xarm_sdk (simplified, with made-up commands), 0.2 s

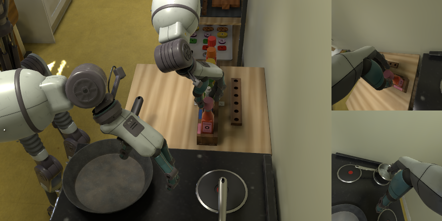R 805 -245 325, 0 0 -100, 100 0 0, 119, tips 21 -14 152, 30 130 154, 6 130 155. L 748 149 194, 0 0 -100, -30 -95 0, 37, tips 22 -29 153, 34 -87 155, 9 -86 154. Base. Camera 1191 -673 1084, -42 56 -71, 83 55 -5
right.set_servo_cartesian([805.1, -244.9, 324.6, 180.0, 0.0, 90.0])
right.set_gripper_position(850)
right.move_thumb(21.3, -13.6, 151.9)
right.move_index(30.0, 129.6, 153.6)
right.move_middle(5.7, 130.3, 154.5)
left.set_servo_cartesian([748.3, 149.4, 193.8, 179.9, 0.1, -17.3])
left.set_gripper_position(263)
left.move_thumb(21.6, -29.2, 153.2)
left.move_index(33.6, -86.6, 154.8)
left.move_middle(9.4, -86.2, 154.2)
base.move(0.0, 0.0, 0.0)

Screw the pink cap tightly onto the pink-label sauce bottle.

right.set_servo_cartesian([805.0, -244.6, 324.5, 179.9, 0.0, 90.0])
right.move_index(30.0, 129.5, 153.6)
right.move_middle(5.7, 130.2, 154.5)
left.set_servo_cartesian([748.2, 149.4, 186.8, 179.9, 0.2, -17.3])
left.set_gripper_position(192)
left.move_thumb(21.6, -33.9, 153.2)
left.move_index(33.6, -81.2, 154.8)
left.move_middle(9.4, -81.3, 154.2)
base.move(0.1, 0.0, 0.0)
